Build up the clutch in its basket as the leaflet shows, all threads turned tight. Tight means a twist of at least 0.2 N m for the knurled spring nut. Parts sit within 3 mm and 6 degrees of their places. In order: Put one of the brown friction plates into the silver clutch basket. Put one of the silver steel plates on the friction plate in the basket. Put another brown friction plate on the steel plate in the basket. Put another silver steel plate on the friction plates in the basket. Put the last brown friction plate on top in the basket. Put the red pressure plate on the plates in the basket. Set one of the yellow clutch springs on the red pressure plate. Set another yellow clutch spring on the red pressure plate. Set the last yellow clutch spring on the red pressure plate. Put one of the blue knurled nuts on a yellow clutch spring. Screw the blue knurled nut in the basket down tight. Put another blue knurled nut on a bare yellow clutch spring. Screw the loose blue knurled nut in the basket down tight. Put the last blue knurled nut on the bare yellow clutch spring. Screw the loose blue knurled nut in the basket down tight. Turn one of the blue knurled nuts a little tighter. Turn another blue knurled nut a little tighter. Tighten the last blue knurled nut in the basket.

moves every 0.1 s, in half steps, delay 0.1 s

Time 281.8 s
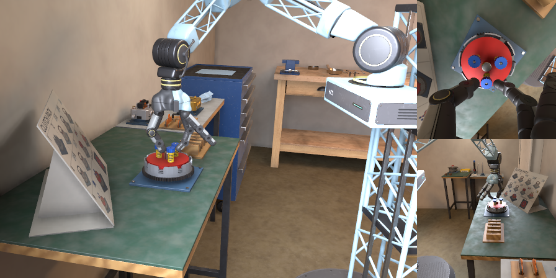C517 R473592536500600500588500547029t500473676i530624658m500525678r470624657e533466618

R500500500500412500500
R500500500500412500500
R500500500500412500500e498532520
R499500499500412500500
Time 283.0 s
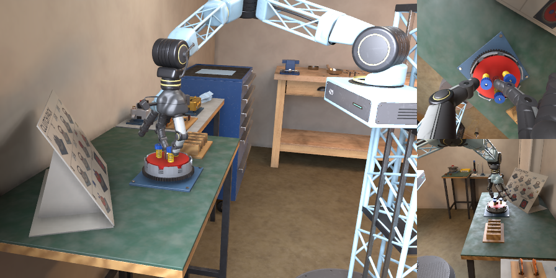C517 R473592536500600499426500568029t500473676i530625657m500525678r470624657e532482628

R500500500501414499500
R500498500500416500500
R500500500500416500500e501522511
R500500500500416500500
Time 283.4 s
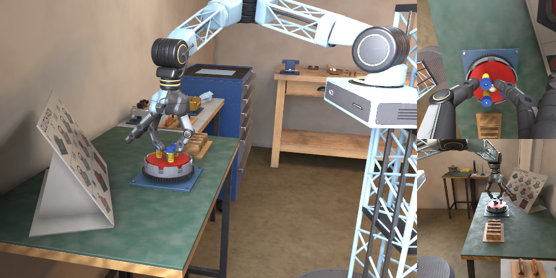C517 R472592536500600500401500513029t500473676i530625657m500525678r470624657e532487629

R500500497500416500500
R501500499500416500500
R500500500500414500500e500520508
R500500500500430500500
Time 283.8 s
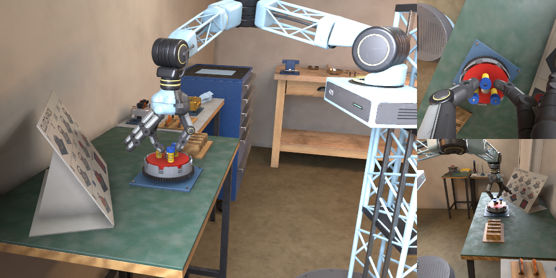C517 R473592536500600500411500453029t500473676i530625657m500525678r470624657e532490631

R500500500500462500500
hold
hold
R500500500500514500500m500499500
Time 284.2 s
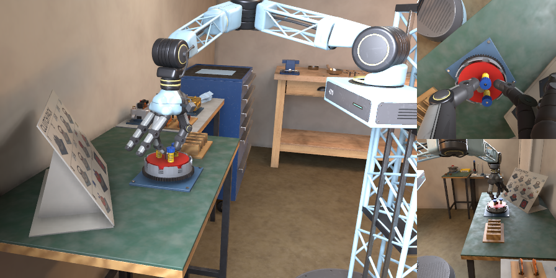C517 R473592536500600499426500433029t500473676i530625657m500525678r470624657e532491631

R500500500500528500500m500495500
R500500500500552500500
R500500500500572500500t500502499i500499501m500498499e500488494
R500500500500584500500t500507498i500496503m500493497r500497502
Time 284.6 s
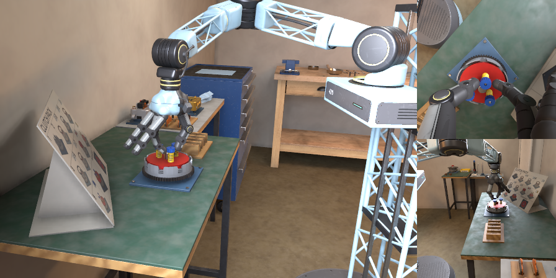C517 R472592536500600500411500455025t500473676i530625657m500521678r470624657e532489630

R500500500500584500500t500510497i500493506m500489496r500493506
R500498500500584500500t500510498i500493506r500493506e500484494
R500498500500584500500i500492506m500490497r500492506
R500500500499586501500i500492506r500492506
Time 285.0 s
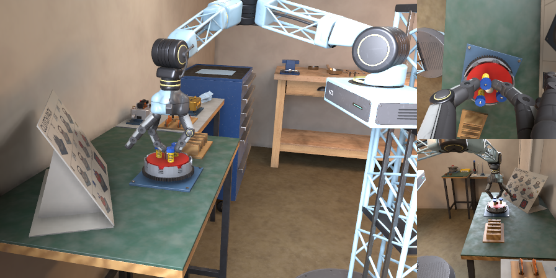C517 R473592536500600500401500514021t500476675i530618663m500520677r470618663e532486629

R500500500499586501500i500492506r500492506
R501498501500586500500i500492505r500492505e501482493
R500500500500586500500i500492505m500489496r500493504
R500500500500588500500
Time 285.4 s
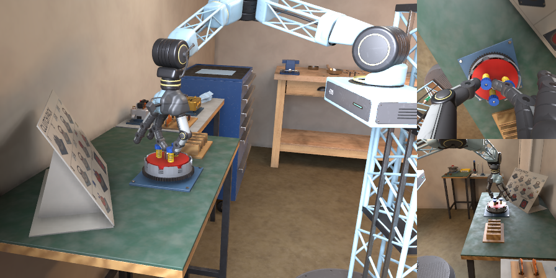C517 R473592536500600500428500569021t500476676i530608670m500520677r470607670e532482627

R501500501500588500500i500493504r500495503
R501500501500588500500r500494503
R503500500500588500500e502480491
R503500500500588500500
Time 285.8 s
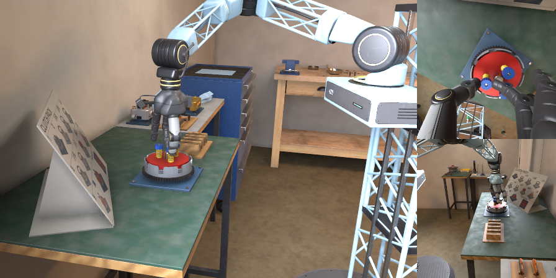C517 R473592536500600500483500598021t500476676i530601674m500520677r470601674e532477625

R501500499500588500500i500498501r500496502
R501500499500588500500
R501500499500588500500
R501500499500588500500
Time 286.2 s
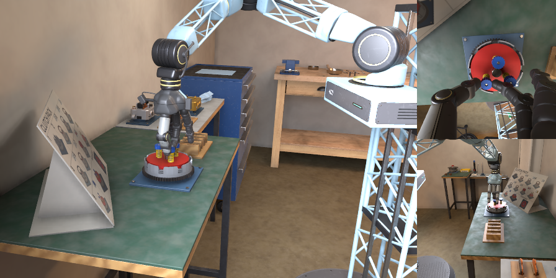C517 R473592536500600500545500589021t500477676i530599675m500521677r470597676e532471621

R503500497500588500500e502474483
R503500497500588500500
R503500497500588500500
R503498497500588500500
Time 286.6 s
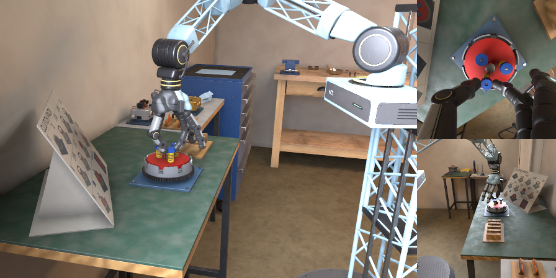C517 R473592536500600500589500545021t500477676i530599675m500521677r470596676e533465617

R503500497500588500500e502472477
R501500496500588500500
R501500496500590500500
R501500496501590501500
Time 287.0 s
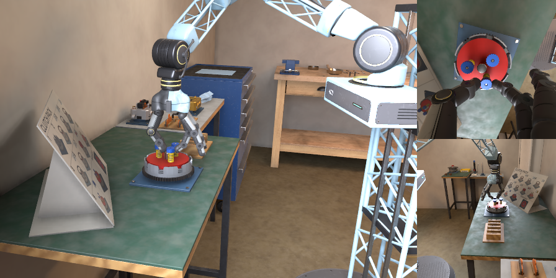C517 R473592536500600500599499483021t500476676i530599675m500520677r470596676e533459612

R501500496500590500500e503472470
R500500497500590500500
R498500496499592501500
R498498496500594500500
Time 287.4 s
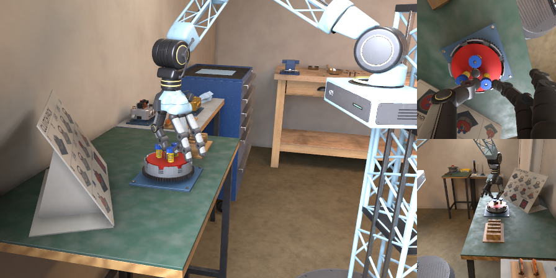C517 R473592536500600500568500427021t500476676i530599675m500520677r470596676e534452605

R498498496500594500500
R498500496500594500500e501472463
R498500496500594500500
R499500499500596500500
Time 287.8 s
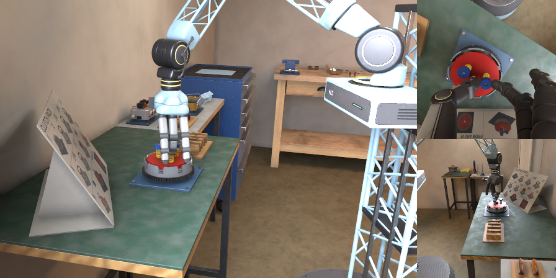C517 R473592536500600500507500400021t500475676i530599675m500519677r470596676e534446597

R497500497500596500500
R499500499501594501500
R497498500500568503500
R497498500499532501500
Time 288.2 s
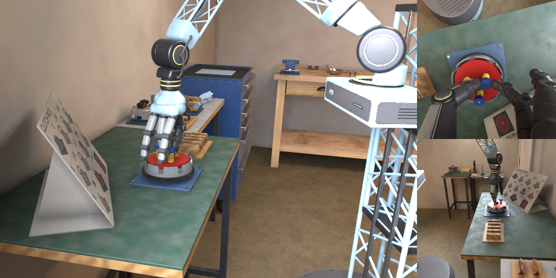C517 R473592535500600500443500418021t500475676i530599675m500519677r470596676e535440588

hold
hold
R499500499500486500500t500508497i500499500m500492497r500499500
R499500499500470500500t500504499m500496499
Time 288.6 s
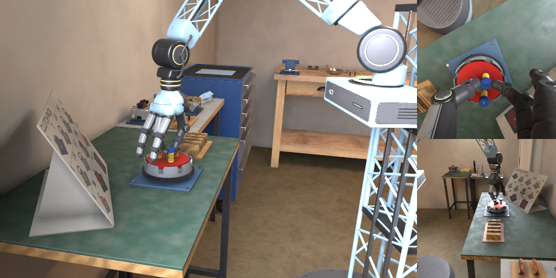C517 R473592535500600500438500422021t500475676i530598675m500519677r470596676e535440588

R499500499500440500500t500499500i500501500m500501500r500501500
R500500500500414500500i500501500r500501500
R500500500500402500500m500501500
R500500500500402500500t500499500m500501500
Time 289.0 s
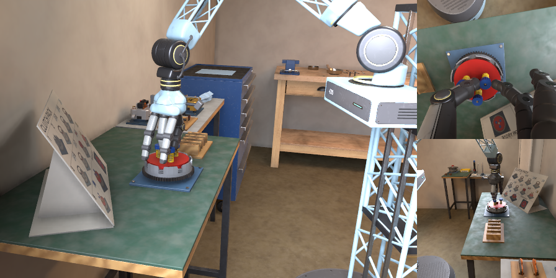C517 R473592535500600500479500402024t500473676i530599675m500521677r470596676e535444595

R501500499500404500500m500502500
R501500499500404500500t500498500
R501500501500404500500
R501500501500406500500
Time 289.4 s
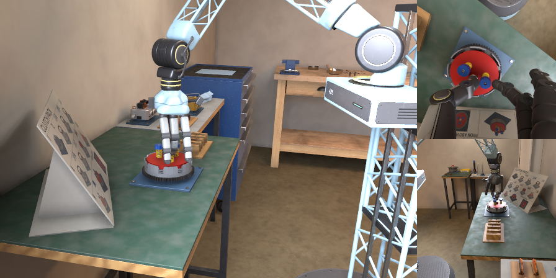C517 R473592535500600500547500412027t500472676i530599675m500522677r470596676e534451603

R501500501500408500500t500500499i500511494m500501500r500512494
R500500500500408500500i500518488m500502501r500520488e496536537
R500502500500410500500t500501500i500517488r500519487
R501502501500410500500i500513490r500513490
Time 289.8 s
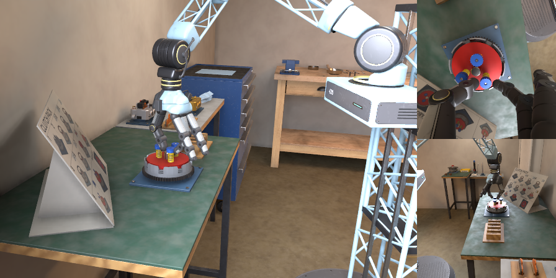C517 R473592536500600500592500460029t500472676i530611668m500524678r470611668e533458611

R501500501500410500500i500510492m500501500r500510492
R500500500500410500500r500507494
R499500501500412500500i500504497e497534527
R499500501500412500500i500502498r500502498
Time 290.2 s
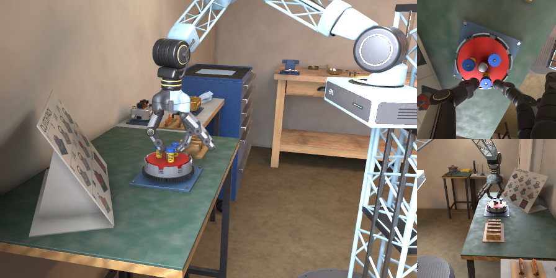C517 R473592536500600500597500524029t500472676i530623659m500525678r470623659e533464616

R501500501500412500500
R500500500500412500500i500501499r500501499
R500500500500412500500i500504496e498532520
R499500501500412500500
